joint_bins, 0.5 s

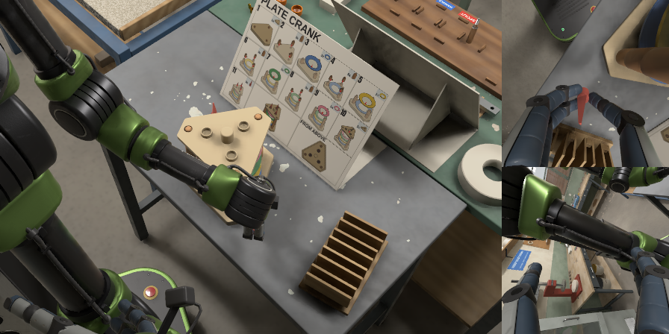R joints 57 9 128 20 115 -14, 122 -347 1420, -52 79 -32, 55 2 -84, 126, tips 0 -75 146, 12 74 147, -12 74 147. L joints -48 16 67 -38 -94 -73, 435 -78 924, -1 0 -100, 54 84 -1, 7, tips 0 12 145, 12 -13 147, -12 -11 146. Torso joints 835. Base. Camera 228 -602 2019, 19 51 -84, 94 -35 0

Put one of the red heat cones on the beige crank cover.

128 128 128 128 128 128 255 128 128 128 128 128 128 128 128 128 137 110 212 118 105 51 0 128 126 128 128 129 128 128 129 128 128 128 128 128
